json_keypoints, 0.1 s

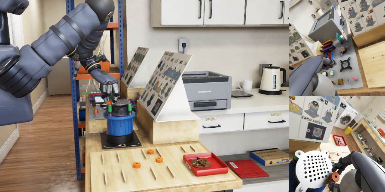R 423 -104 193, 2 -4 -100, 45 -89 4, 24, tips 15 25 125, 24 64 127, 6 65 126, -10 43 56, -22 41 51. L 472 306 240, 0 0 -100, -100 0 0, 96, tips 15 12 123, 21 -106 124, 4 -106 125, -13 -107 122, -28 -104 102. Base. Camera -62 -1149 446, 52 83 -20, 85 -53 -1
{"right": {"points": [421.0, -99.2, 313.4, 413.5, -84.1, 192.6, 433.4, -123.3, 194.4], "thumb": [15.3, 25.5, 124.5], "index": [24.1, 63.9, 127.0], "middle": [5.6, 65.1, 125.8], "ring": [-10.1, 42.5, 56.0], "little": [-21.7, 41.4, 51.3]}, "left": {"points": [471.7, 305.9, 359.6, 413.5, 305.8, 239.6, 529.5, 305.8, 239.5], "thumb": [15.1, 12.0, 123.1], "index": [21.1, -105.7, 124.2], "middle": [4.0, -106.2, 125.3], "ring": [-12.5, -106.9, 121.5], "little": [-28.1, -104.4, 102.2]}, "base": [0.0, 0.0, 0.000]}

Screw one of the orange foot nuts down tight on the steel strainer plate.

{"right": {"points": [419.0, -101.4, 314.3, 401.2, -88.6, 193.3, 445.2, -119.8, 195.6], "thumb": [15.4, 21.9, 124.5], "index": [23.5, 71.9, 126.0], "middle": [5.7, 70.2, 125.8], "ring": [-10.1, 40.5, 60.0], "little": [-21.7, 40.4, 53.8]}, "left": {"points": [471.8, 304.9, 360.0, 413.7, 304.9, 240.0, 529.7, 304.9, 240.0]}}
